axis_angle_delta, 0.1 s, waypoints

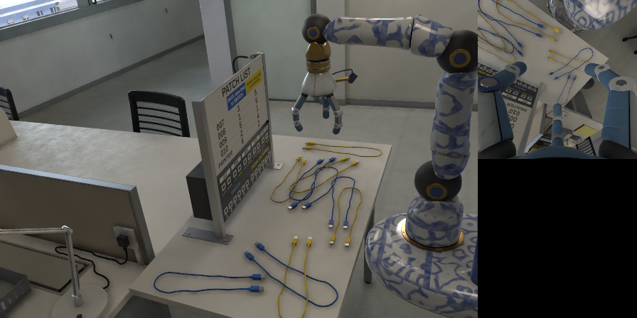R 365 5 435, 0 0 -100, 0 100 0, 100, tips 0 -62 147, 49 28 147, -49 28 147. Base. Camera 64 1072 938, 41 -78 -47, -91 -41 -12

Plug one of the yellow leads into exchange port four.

position: 0.3 -0.3 -0.2; gripper: 7.6; thumb: 0.0 1.0 0.0; index: -1.3 -0.8 0.0; middle: 1.3 -0.8 0.0
base: 0.0 0.0 0.0
